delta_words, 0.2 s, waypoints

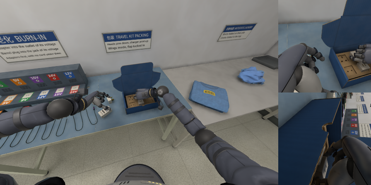R -4 539 483, -25 69 67, -95 -5 -30, 29, tips 14 15 124, 16 74 125, 7 45 63, -10 43 56, -22 42 51. L -175 418 329, 64 75 17, 26 0 -97, 51, tips 15 -2 124, 15 -91 126, 6 -44 74, -10 -40 66, -21 -39 60. Head 1 46. Camera 587, 0 72 70, 100 0 0

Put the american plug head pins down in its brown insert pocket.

R right 1 up 8 tipaway 0 open 3t502497501i501500500m500500500r500500500l500500500 L right 0 close 1t500500501i500500500m500500500r500500500l500500500
